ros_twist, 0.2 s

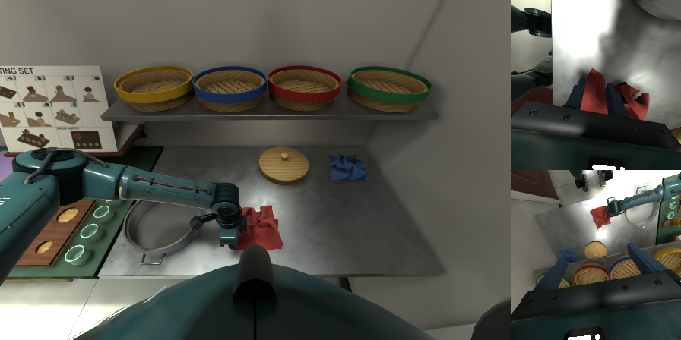R 413 -53 664, 0 0 -100, 0 100 0, 110. L 364 67 46, 0 0 -100, 100 0 0, 37. Base. Head 0 46. Camera 110 0 611, 70 0 -72, 0 -100 0

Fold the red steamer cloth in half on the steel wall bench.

right_twist: {linear: {x: 0.000, y: 0.000, z: 0.000}, angular: {x: 0.00, y: 0.00, z: 0.00}}
right_gripper: {position: 0.110}
left_twist: {linear: {x: 0.005, y: -0.011, z: -0.022}, angular: {x: 0.00, y: 0.00, z: 0.00}}
left_gripper: {position: 0.037}
cmd_vel: {linear: {x: 0.000, y: 0.000}, angular: {z: 0.00}}
head: {pan: 0.00, tilt: 0.00}
